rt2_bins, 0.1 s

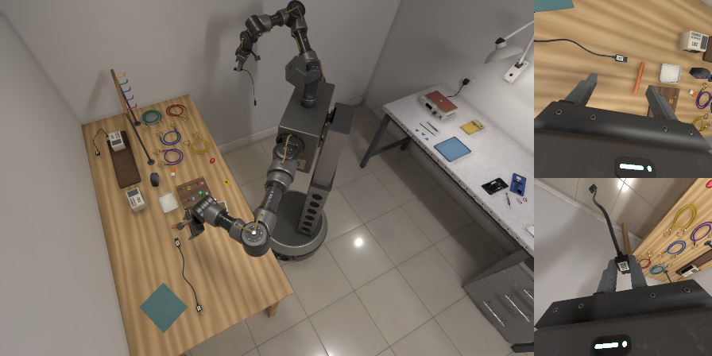R 520 -353 401, 29 0 -96, 1 100 1, 22. L 413 586 210, 46 11 -88, 63 -74 23, 86. Base. Camera -64 999 1450, 15 -53 -83, -95 -32 3

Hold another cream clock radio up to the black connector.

0 128 128 128 128 128 128 254 127 128 128 128 128 128 56 128 128 128
